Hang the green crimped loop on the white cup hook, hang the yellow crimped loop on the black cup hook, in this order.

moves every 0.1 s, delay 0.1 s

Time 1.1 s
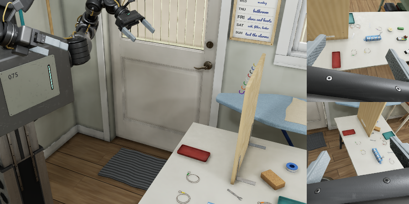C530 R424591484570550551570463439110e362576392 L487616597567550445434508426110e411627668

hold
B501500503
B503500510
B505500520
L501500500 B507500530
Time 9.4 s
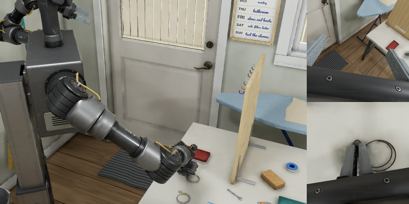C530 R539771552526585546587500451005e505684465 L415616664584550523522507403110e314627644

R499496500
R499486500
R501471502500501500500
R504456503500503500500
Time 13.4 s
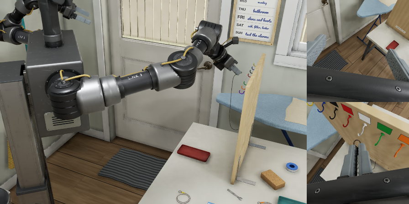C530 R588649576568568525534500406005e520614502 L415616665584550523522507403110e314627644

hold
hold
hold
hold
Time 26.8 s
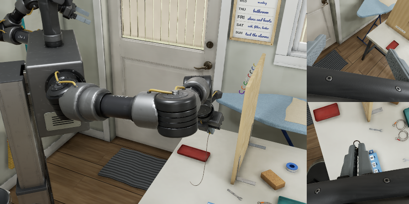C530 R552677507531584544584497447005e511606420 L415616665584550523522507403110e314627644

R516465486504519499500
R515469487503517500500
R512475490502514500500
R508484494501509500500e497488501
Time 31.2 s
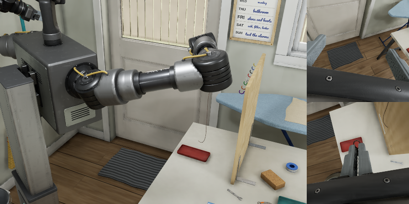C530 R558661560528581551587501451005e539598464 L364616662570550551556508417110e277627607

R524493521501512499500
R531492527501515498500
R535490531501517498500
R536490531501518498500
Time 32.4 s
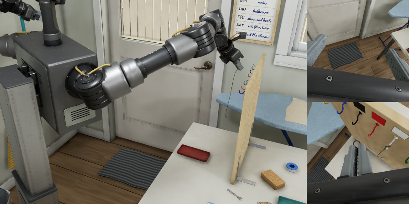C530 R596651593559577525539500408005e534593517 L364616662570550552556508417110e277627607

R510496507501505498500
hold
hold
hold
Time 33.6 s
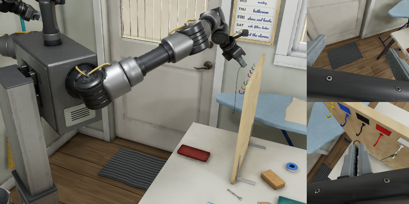C530 R599649596561576522534500406005e530594526 L364616662570550551556508417110e277627607

hold
hold
hold
hold
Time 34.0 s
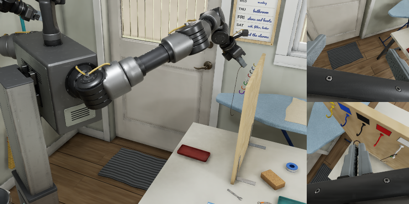C530 R599649596561576522534500406005e530594526 L364616662570550551556507417110e277627607

hold
hold
hold
hold
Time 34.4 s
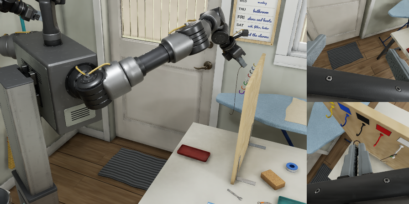C530 R599649596561576522534500406005e530594526 L364616662570550551556507417110e277627607

hold
hold
hold
hold
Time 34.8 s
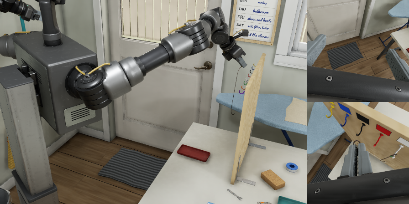C530 R599649596561576522534500406005e530594526 L364616662570550551556507417110e277627607

hold
hold
hold
hold
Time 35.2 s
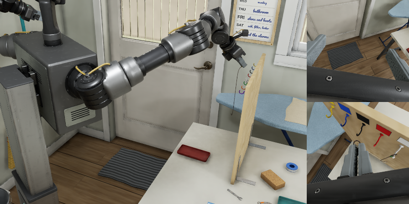C530 R599649596561576522534500406005e530594526 L364616662570550551556507417110e277627607

hold
hold
R508506503
R515512506499500501500
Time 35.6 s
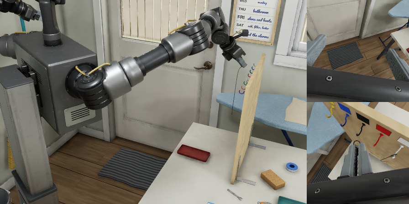C530 R599649596561576522534500406005e530594526 L364616662570550551556507417110e277627607

R518516507
R515516505500501499500
R509514502501501497500
R504510500502500494500
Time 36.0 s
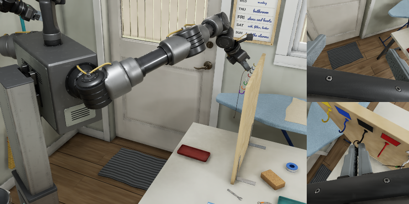C530 R605656599561576521533500406005e528600533 L364616663570550551556507417110e277627607

R501507499503500491500
R500506498504500489500
R500506499505500487500
R501505500505499487500
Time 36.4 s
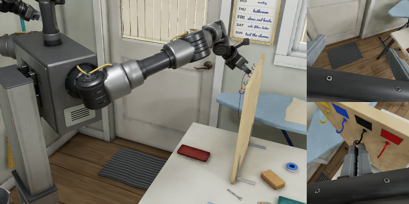C530 R606659598572565525533499406005e533603525 L364616662570550551556507417110e277627607

R502505500504499489500
R502504499503500492500
R501503499502500495500
R500501499
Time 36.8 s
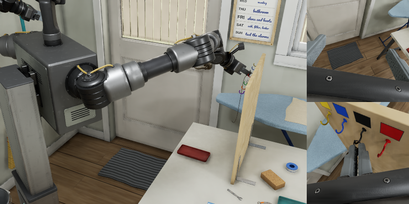C530 R606660598579555528533500406005e535604521 L364616662570550551556507417110e277627607

hold
hold
hold
hold
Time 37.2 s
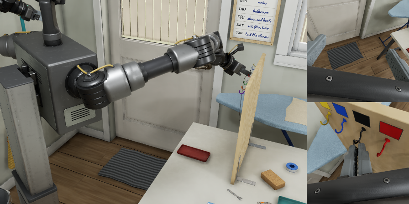C530 R606661598579554528533500406005e536605521 L364616662570550551556507417110e277627607

hold
hold
hold
hold
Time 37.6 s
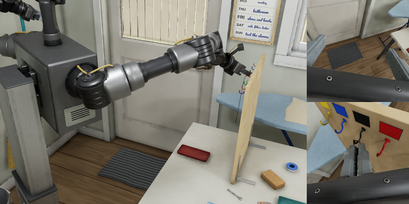C530 R606661598579554528533500406005e536605521 L364616662570550551556507417110e277627607

hold
hold
hold
hold
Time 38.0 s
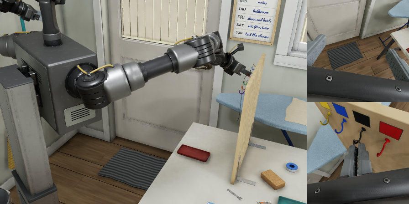C530 R606661598579554528533500406005e536605521 L364616662570550551556507417110e277627607

hold
R500500500500500500536
hold
hold
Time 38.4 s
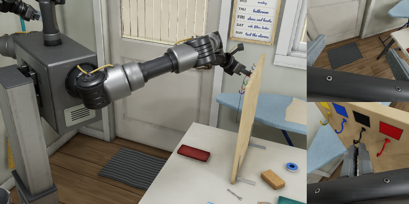C530 R606661598579554528533500406013e536605521 L364616662570550551556507417110e277627607

hold
hold
hold
R498498493
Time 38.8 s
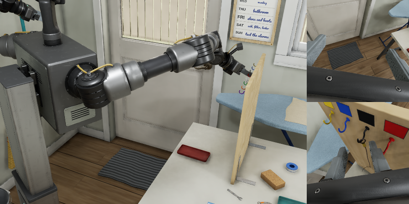C530 R606661600579554528534500406040e536605521 L364616663570550551556507417110e277627607

R491493491
R479489492e500485491
R468485494500500500500e498481494
R458484500500499500500
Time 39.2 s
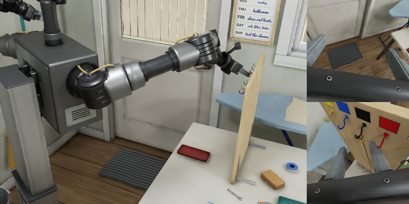C530 R601658597579554528534500406041e536602519 L365616663570550551556508417110e277627607

R453487510500498500500
R458492515499498500500
R467495515
R481497509
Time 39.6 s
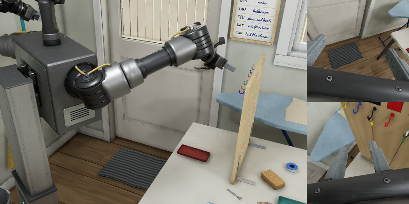C530 R584653600579554530536500407041e534596520 L364616662570550551556507417110e277627607

R491498504
hold
hold
R500501499500499500500
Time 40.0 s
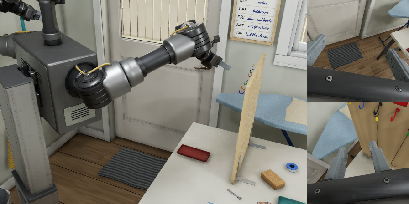C530 R580653602579554530536500407041e532595523 L364616662570550551556508417110e277627607

hold
hold
hold
hold
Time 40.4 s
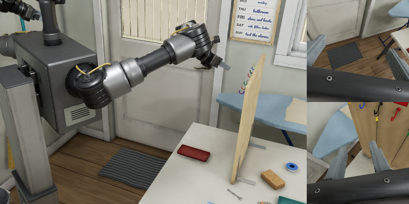C530 R580653602578554531537499407041e532595523 L364616662570550551556507417110e277627607

hold
hold
hold
hold
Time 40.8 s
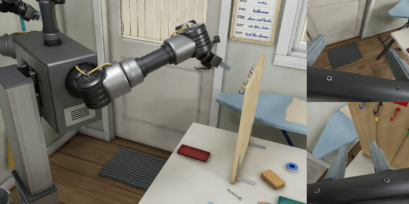C530 R580653602578554531537499407041e532595523 L364616662570550551556507417110e277627607

hold
hold
hold
hold
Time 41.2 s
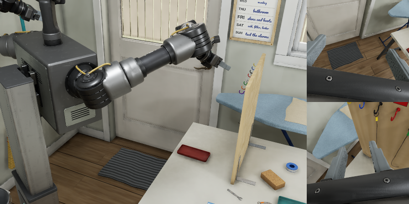C530 R580653602578554531537499407041e532595523 L364616662570550551556507417110e277627607

hold
hold
hold
hold
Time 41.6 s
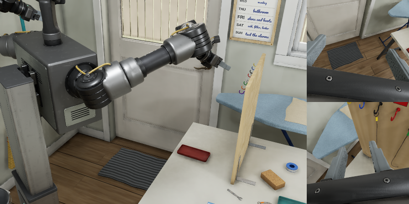C530 R580653602578554531537499407041e532595523 L364616662570550551556507417110e277627607

hold
hold
hold
hold
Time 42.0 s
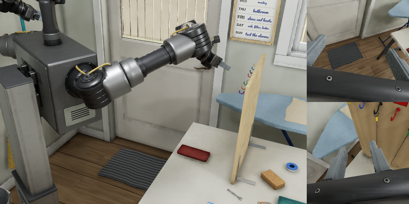C530 R580653602578554531537499407041e532595523 L364616662570550551556507417110e277627607

hold
hold
hold
hold
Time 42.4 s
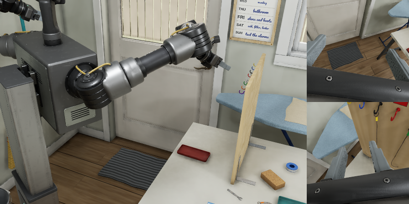C530 R580653602578554531537499407041e532595523 L364616662570550551556507417110e277627607

done
